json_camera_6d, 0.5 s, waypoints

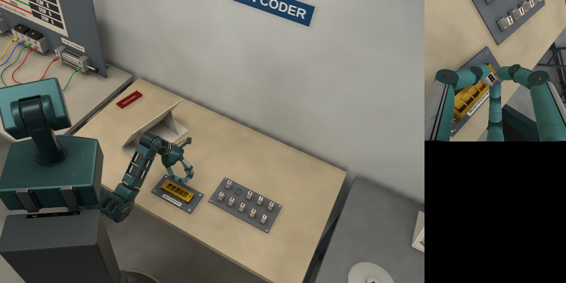R -100 142 1498, 52 76 39, -8 50 -86, 15, tips 0 -18 152, 10 6 149, -15 9 152. Base. Camera 1343, 7 -65 -76
{"arm": {"position": [-0.100, 0.142, 1.498], "rotation": [0.849, -0.420, -0.321, -0.079, 0.500, -0.862], "gripper": 0.015, "thumb": [0.000, -0.018, 0.152], "index": [0.010, 0.006, 0.149], "middle": [-0.015, 0.009, 0.152]}, "base": [0.000, 0.000, 0.000]}

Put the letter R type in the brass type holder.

{"arm": {"position": [-0.176, 0.159, 1.519], "rotation": [0.854, -0.410, -0.321, -0.084, 0.500, -0.862], "gripper": 0.000, "thumb": [0.000, -0.014, 0.150], "index": [0.011, 0.006, 0.149], "middle": [-0.010, 0.006, 0.149]}, "base": [0.000, 0.000, 0.000]}
